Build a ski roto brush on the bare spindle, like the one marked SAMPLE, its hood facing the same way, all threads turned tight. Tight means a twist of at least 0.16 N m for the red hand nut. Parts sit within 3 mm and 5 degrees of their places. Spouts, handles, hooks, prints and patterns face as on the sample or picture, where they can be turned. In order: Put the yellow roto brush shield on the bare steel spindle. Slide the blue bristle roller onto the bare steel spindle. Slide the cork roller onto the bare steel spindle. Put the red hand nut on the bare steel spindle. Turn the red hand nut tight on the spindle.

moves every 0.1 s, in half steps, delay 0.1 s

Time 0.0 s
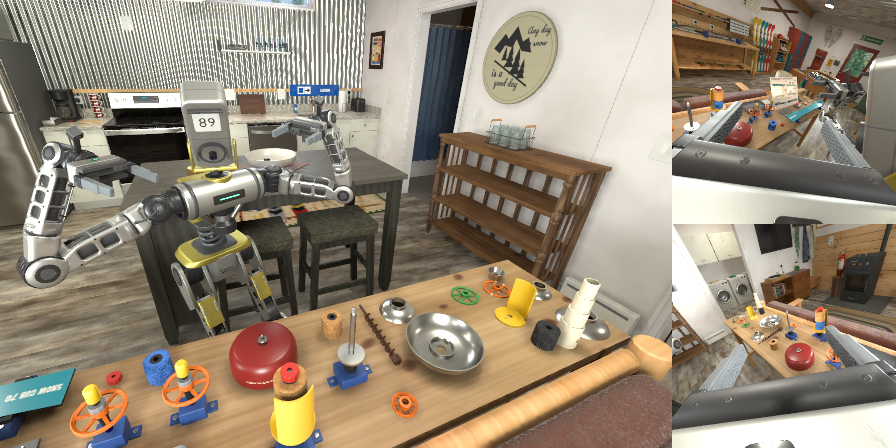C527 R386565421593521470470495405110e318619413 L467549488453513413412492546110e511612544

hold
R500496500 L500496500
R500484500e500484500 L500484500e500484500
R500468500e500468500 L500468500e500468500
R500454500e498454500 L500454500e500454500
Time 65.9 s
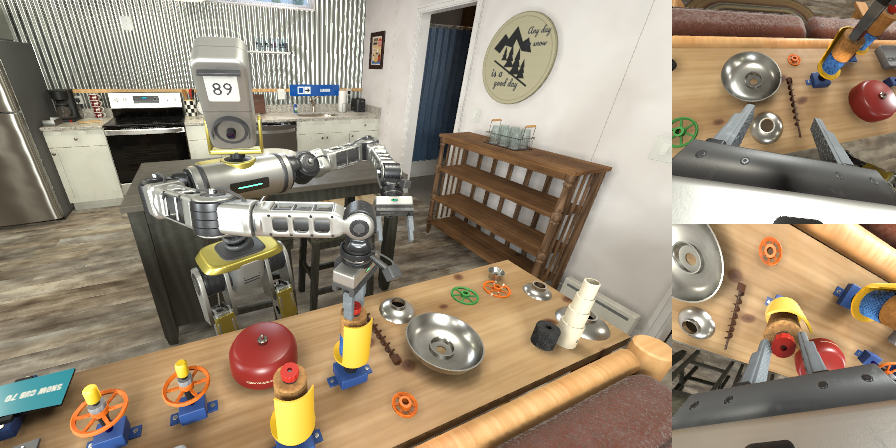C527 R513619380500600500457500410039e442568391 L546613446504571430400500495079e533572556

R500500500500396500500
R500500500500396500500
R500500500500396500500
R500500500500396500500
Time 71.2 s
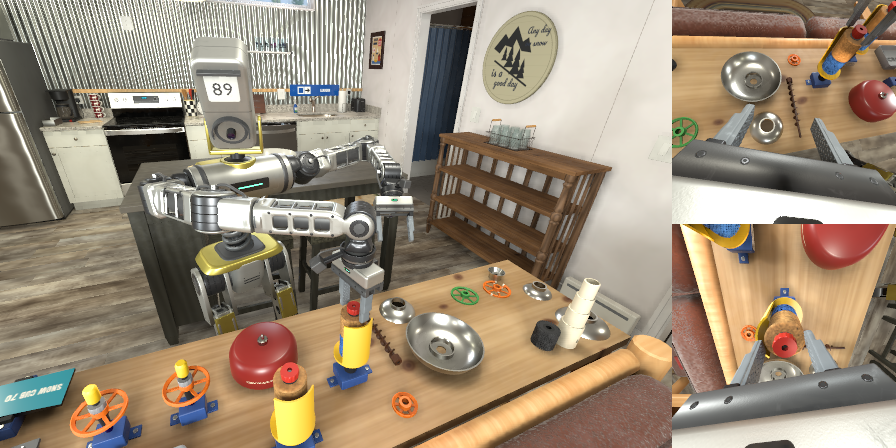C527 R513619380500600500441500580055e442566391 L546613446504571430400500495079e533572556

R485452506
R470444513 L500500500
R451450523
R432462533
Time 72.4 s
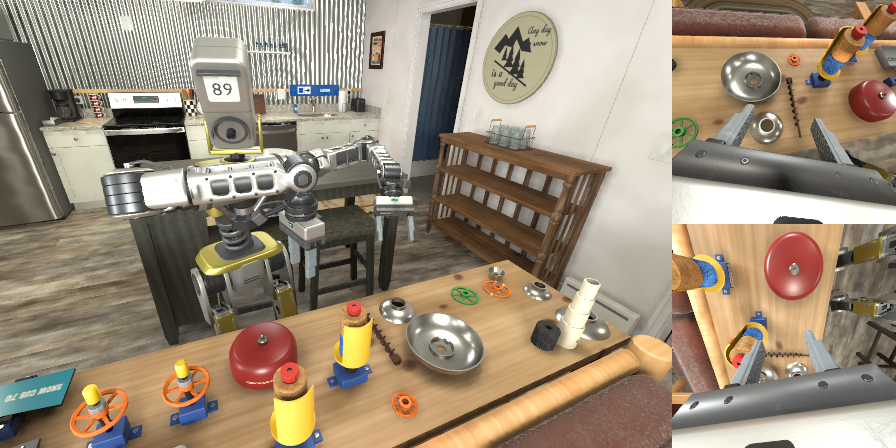C527 R484602394500600500440500580055e414552376 L546613446504571430400500495079e533572556

hold
hold
R500500500
hold
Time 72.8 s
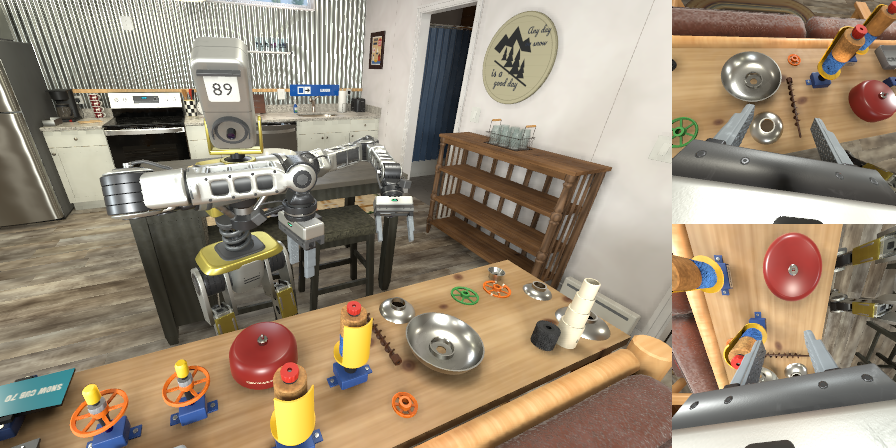C527 R484602394500600500440500580055e414552376 L546613446504571430400500495079e533572556

hold
hold
hold
hold
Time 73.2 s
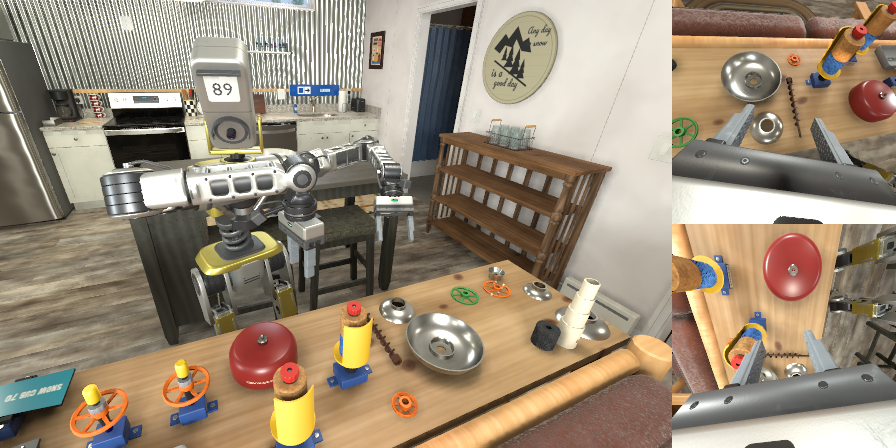C527 R484602394500600500440500580055e414552376 L546613446504571430400500495079e533572556

done
